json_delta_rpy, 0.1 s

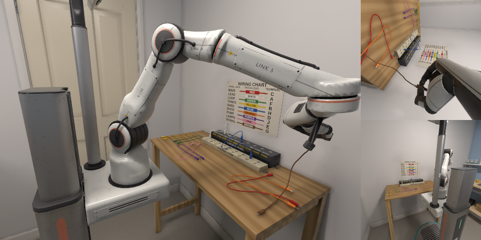R 620 -376 280, 82 -14 -55, 17 99 1, 0, tips 24 53 154, 26 79 156, 9 64 89, -14 61 79, -32 59 72. Base. Camera -81 -642 472, 48 84 -24, 87 -50 1

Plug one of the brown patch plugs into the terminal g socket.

{"arm": {"position": {"x": 2.0, "y": -0.6, "z": 19.7}, "thumb": {"thumb_x": -0.3, "thumb_y": -1.6, "thumb_z": 1.3}}}
